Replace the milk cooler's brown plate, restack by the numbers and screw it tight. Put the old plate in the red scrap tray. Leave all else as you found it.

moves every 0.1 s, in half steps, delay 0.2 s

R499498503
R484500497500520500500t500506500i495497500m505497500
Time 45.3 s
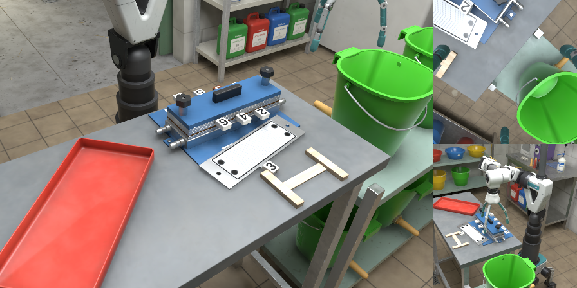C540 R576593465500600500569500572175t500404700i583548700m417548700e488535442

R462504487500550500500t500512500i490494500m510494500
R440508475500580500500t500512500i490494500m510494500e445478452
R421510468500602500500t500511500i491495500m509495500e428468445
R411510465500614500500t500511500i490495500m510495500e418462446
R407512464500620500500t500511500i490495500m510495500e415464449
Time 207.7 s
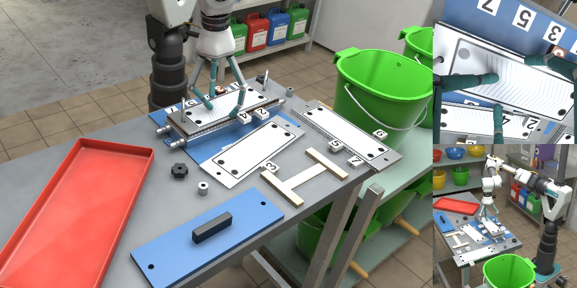C540 R510634449508600505586491550062t500483694i546512699m454513699e414554439

hold
R499494504
hold
hold
hold
hold
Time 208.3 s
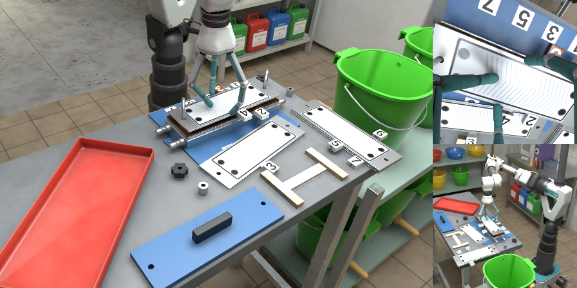C540 R510633449508600505586491550062t500483694i546512699m454513699e414553439

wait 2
R501496502
R501494502
R501486502
R499476503
R499460503
R499448503e492484507
R501440504e494478508
R501436504
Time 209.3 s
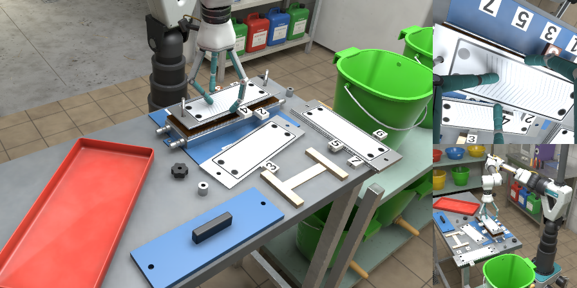C540 R510630449507600505586491550062t500483694i546512699m454513699e413553440

R501436504
R501438504
R499454504
hold
hold
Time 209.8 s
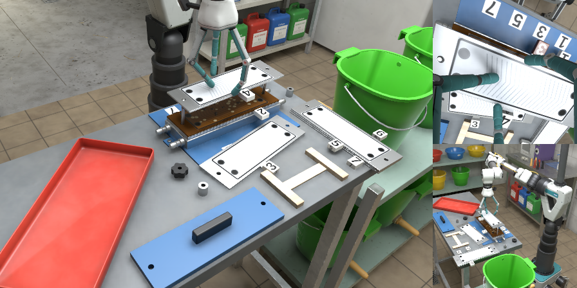C540 R510618449508600505586491550062t500483694i546512699m454513699e413548441

hold
R501496502
hold
hold
hold
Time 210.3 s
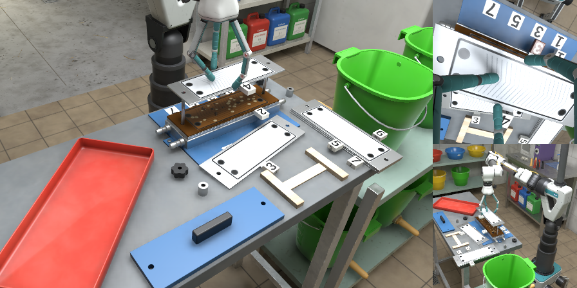C540 R510615449508600505586491550062t500483694i546512699m454513699e413547441

hold
R520488502498490501500
R544480501498478501500
R585482497496456501500
R616492495496440501500e618464488
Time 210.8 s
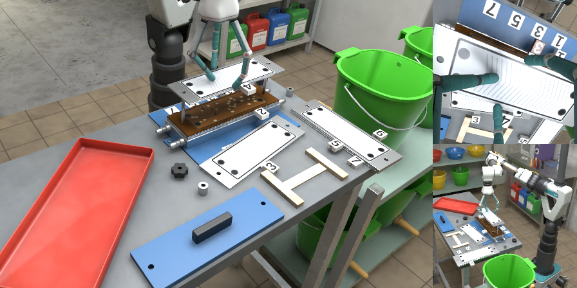C540 R511615448507600505586491551062t500483694i546512699m454513699e414547441

R636500493496428501500
R644502493496422501500
R646504492498420501500
R646504492498420501500e649504508
R646504492500420500500e650512516
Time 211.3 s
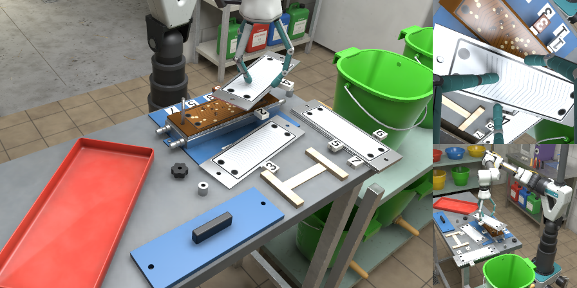C540 R533613446504600505559494581062t500483694i546512699m454513699e439540439

R645502494499420498500e655516525
R645502494499420498500e651524534
R644506493500420500500e657532547
R644518493500416500500e658548557
R636534493502414499500e655558567
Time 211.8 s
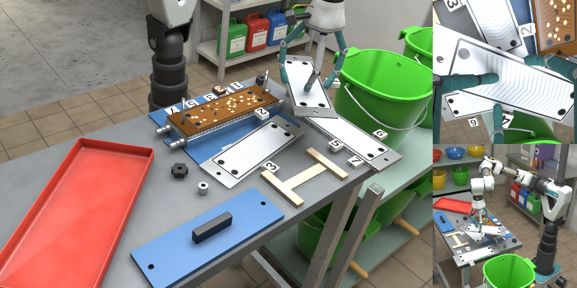C540 R562615444499600506506494600062t500483694i546512699m454513699e471542443

R612566496502432499500e628568561
R585590497501456497500e598574547
R550598499499478498500e558566526
R525586499
R506556500
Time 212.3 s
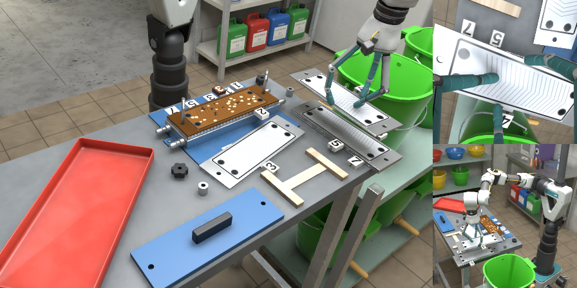C540 R588624442495600507456491589062t500483694i546512699m454513699e501553454

hold
hold
hold
hold
hold
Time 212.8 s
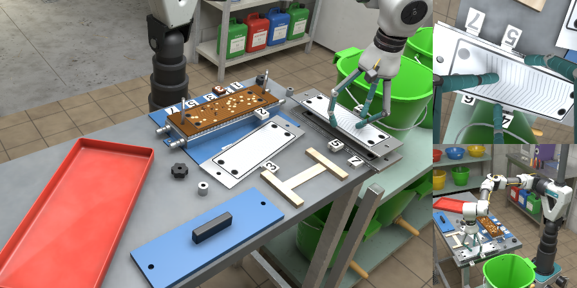C540 R592636441496600506452492587062t500483694i546512699m454513699e504559455

hold
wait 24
R499514504
R499532504501500502500
R499540503
R501532502500500500500
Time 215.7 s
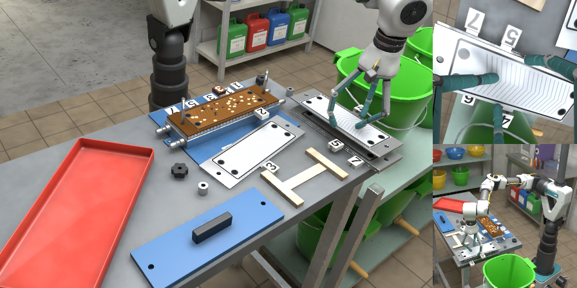C540 R592636441496600506452492588062t500483694i546512699m454513699e504559455

R499516504492500496500
R497504509484500490500t500499500i466491493m534491493
R497496505482500489500t500490502i474496496m526496496e471480482
R501496502482500491500t500474505i491506500m510505500
R505496494485500492500t500464506i502513501m497513501
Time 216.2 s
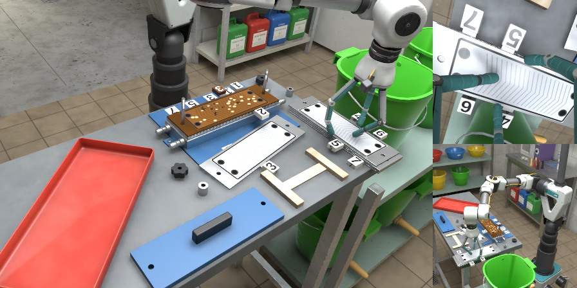C540 R592642441497600503452496588062t500483694i546512699m454512699e502562453

R507496496487500493500t500472503i504514500m496514500
R506496494490500495500i505511500m494512501
R505496494i503509499m496511500
R505496494t500499500i500503500m498508500
hold
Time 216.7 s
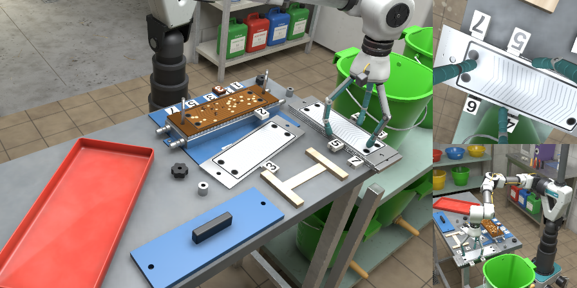C540 R593642440503600493452508588097t500445699i549526699m451525699e499559451

Ri499498500m500501500
Rm501499500
Rm501497500
Rm501496500
R497480503m501497500
R493448504
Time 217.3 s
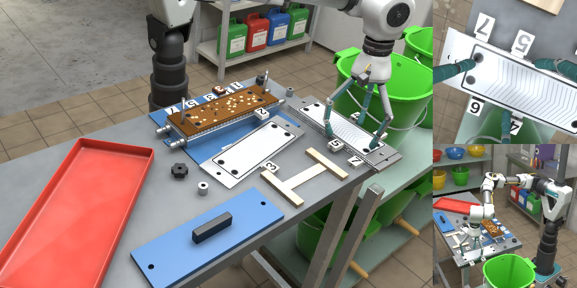C540 R593642438504600492452509587101t500444699i549528699m450531699e499559451

R468428506500512500500
R430430509502534499500e437450472
R390448511502554499500
R368462514502566499500
R361472516503570501500
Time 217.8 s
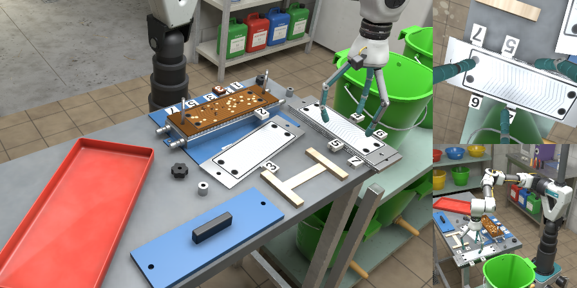C540 R587632439503600492461509592100t500444699i549528699m451529699e494554449

R359476517503570501500e381470462
R359478517503570501500e384472469
R357478518503570501500e379474475
R357478518503570501500e379478481
R356478516501570502500
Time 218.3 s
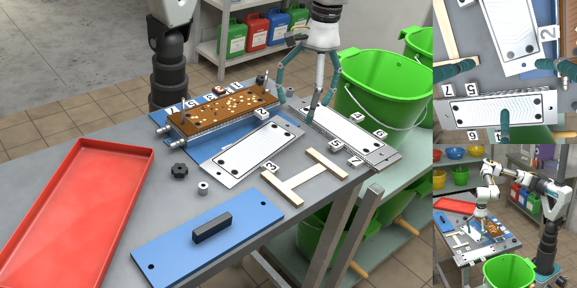C540 R558627442500600492509508599100t500444699i549528699m451528699e469545441

R357480518501570502500
R359478517501572502500
R361482516501572502500e375504501
R361486516499572504500e378508507
R383504516499560504500e397516507
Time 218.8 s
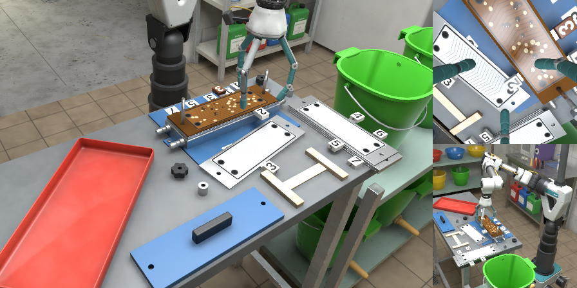C540 R529623445497600493556507582100t500444699i549528699m451528699e443542438

R421530510499540503500e434526502
R461540508
R487532504501506502500
hold
hold
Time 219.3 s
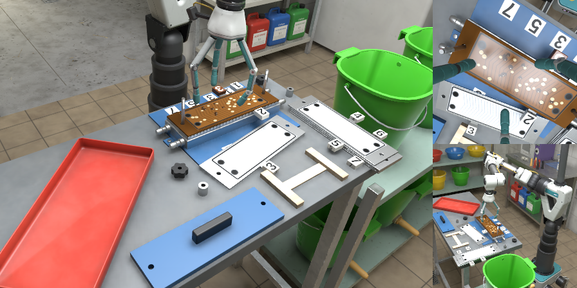C540 R510627447494600494579508560100t500444699i549528699m451528699e424545439

hold
hold
R498514501
R496528499
R496534499
R496530501
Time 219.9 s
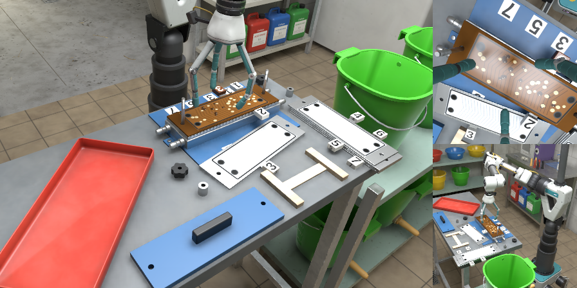C540 R509629447493600495579509560100t500444699i549528699m451528699e424546439

R499522503
R499520503
hold
Rt500503500i497498500m503498500
R501500504t500508500i492496500m507496500
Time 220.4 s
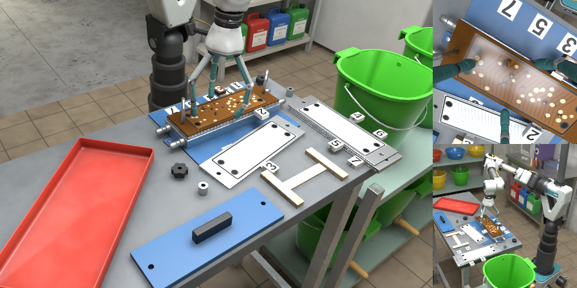C540 R509635447493600495579509560100t500444699i549528699m451528699e424549438

R504498505t500512500i489494500m511494500
R504498507t500512500i489494500m511494500
R504500505t500512500i499500500m501500500
R504500505t500512500
R504500505t500501500i495499500m505499500
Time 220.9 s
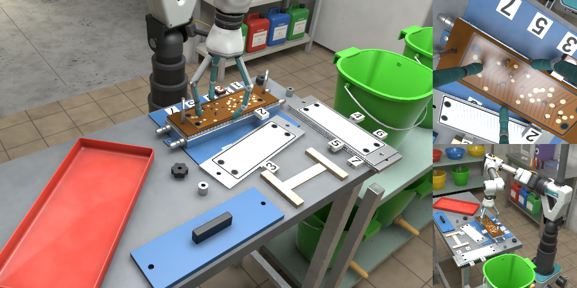C540 R509635447493600495579509560084t500457699i546524699m454524699e425549438

R504500507t500505498i484493499m516493499
R504500507t500513496i472487496m528487496
R504500507501500497500t500521494i464483493m536483493
R504500505
R501500504t500507498
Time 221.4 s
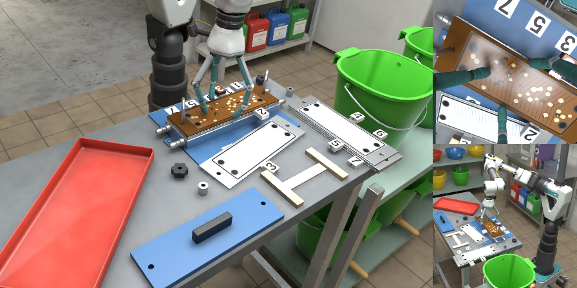C540 R510635448493600495579508560072t500473697i546520699m454520699e425549437

R501500502t500501500
R501500502502500499500t500499501
R501500504
R501500504501500497500
R501500504501500497500
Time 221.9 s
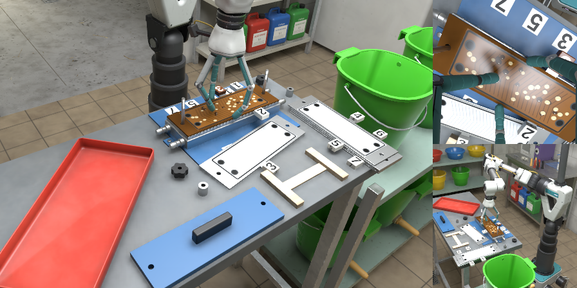C540 R511636448495600496579507560063t500483694i546516699m455515699e425550437

R501500504501500497500
R502500506501500497500
R502500506501500497500
R502500506503500495500
R501500502508500487500
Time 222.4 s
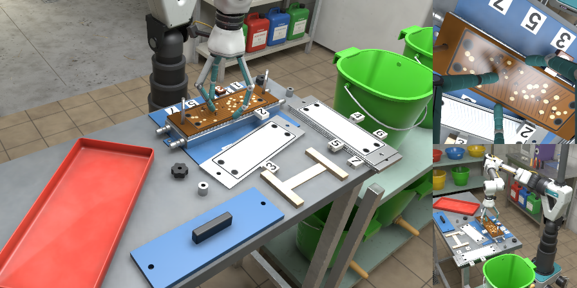C540 R511636449497600497580504560062t500483694i546513699m455513699e424550437

R498498501515500481500
R496498499515500481500
hold
hold
hold
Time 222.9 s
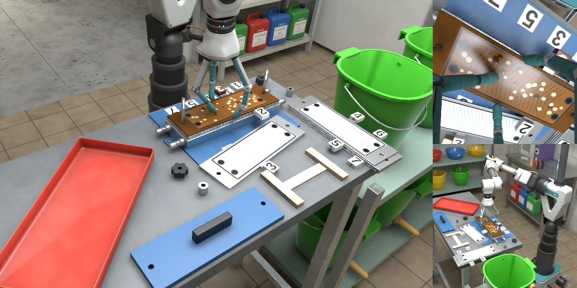C540 R512636449506600505579492560061t500483694i546512699m455512699e417554438

hold
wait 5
R501494502
R501490502
R501486502
R499484503e495494504
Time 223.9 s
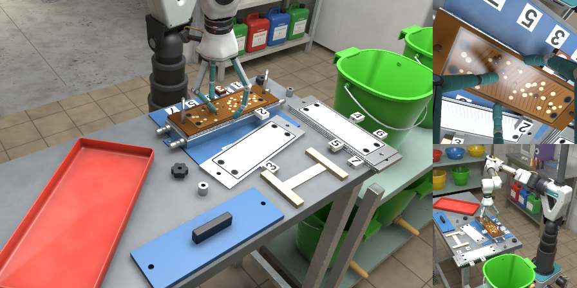C540 R512636449507600505579491560061t500483694i546512699m455512699e416555438

R499484503e495492504
hold
R501490504
hold
hold
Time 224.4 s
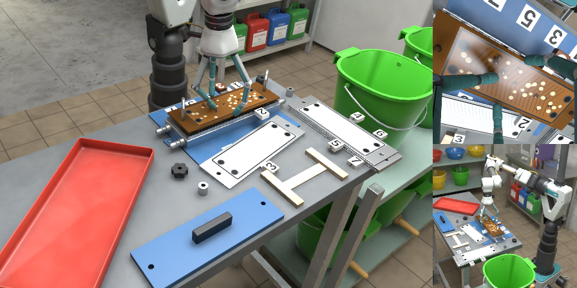C540 R512634449507600505579491560061t500483694i546512699m455512699e415554439

hold
R499494503
R499492503
R499484503
R499474503
R501458504
R499446504
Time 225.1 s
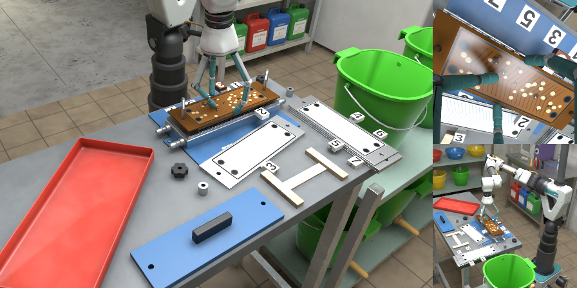C540 R512633449507600505579491560061t500483694i546512699m455512699e415553439

R501436504
R499432504
R499430503
R499436503e499476509
R501452502e498482507
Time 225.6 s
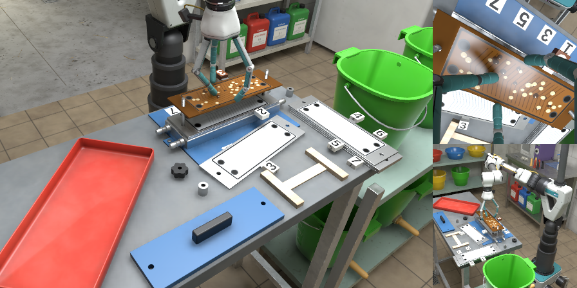C540 R512623449508600505579491560061t500483694i546512699m455512699e415550440

hold
hold
hold
hold
R483496480500494500500
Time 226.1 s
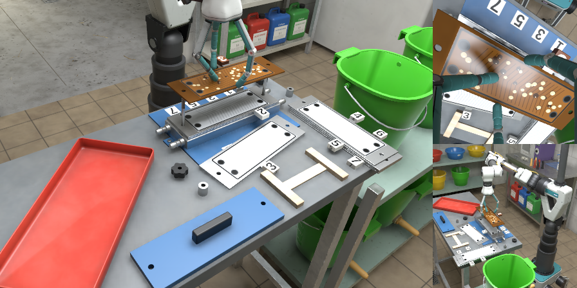C540 R512615449507600505579491560061t500483694i546512699m455512699e415547441

R464496453500488500500
R442494422500480500500
R428494405500474500500
R423494396500472500500e445542511
R420496393501470502500e448532514
